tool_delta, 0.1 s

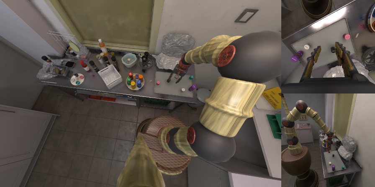R 299 749 419, -1 100 0, -86 -1 51, 55. Base. Camera 928, 0 93 36, 100 0 0

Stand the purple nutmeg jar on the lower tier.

R478452506501500506500
